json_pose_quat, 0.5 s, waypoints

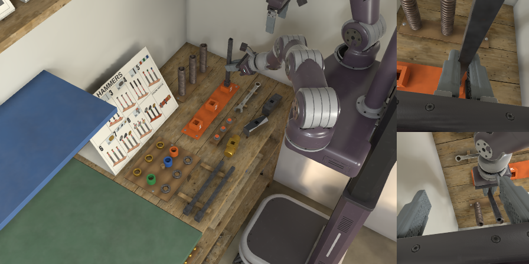R 379 -281 392, 0 0 -100, 0 100 0, 94. L 519 -213 151, 82 -1 -57, -1 -100 0, 14. Base. Camera -85 1026 1452, 32 -53 -79, -85 -53 1
{"right": {"position": [0.379, -0.281, 0.392], "rotation": [0.001, 0.000, -1.000, -0.001], "gripper": 0.094}, "left": {"position": [0.519, -0.213, 0.151], "rotation": [0.004, 0.885, -0.004, 0.465], "gripper": 0.014}, "base": [0.000, 0.000, 0.000]}

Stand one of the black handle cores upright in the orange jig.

{"right": {"rotation": [0.001, 0.000, -1.000, 0.000]}, "left": {"position": [0.519, -0.214, 0.138], "rotation": [0.004, 0.884, -0.003, 0.468], "gripper": 0.000}}
